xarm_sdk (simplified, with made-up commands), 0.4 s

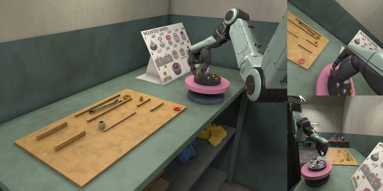R 605 -221 143, 2 2 -100, 96 28 3, 1, tips 19 40 148, 22 67 150, 8 54 76, -14 51 67. Base. Camera -116 556 493, 75 -52 -41, -57 -82 0
arm.set_servo_cartesian([605.3, -220.8, 142.9, 178.5, -0.5, 106.1])
arm.set_gripper_position(11)
arm.move_thumb(19.3, 39.9, 148.0)
arm.move_index(21.7, 67.2, 150.2)
arm.move_middle(8.4, 53.7, 75.8)
arm.move_ring(-13.6, 51.2, 67.3)
base.move(0.0, 0.0, 0.0)

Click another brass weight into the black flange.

arm.set_servo_cartesian([608.8, -247.5, 146.8, 178.5, -0.1, 109.6])
arm.set_gripper_position(0)
arm.move_thumb(21.3, 52.2, 144.7)
arm.move_index(24.6, 53.9, 145.4)
arm.move_middle(8.3, 53.6, 76.4)
arm.move_ring(-13.6, 52.0, 67.4)
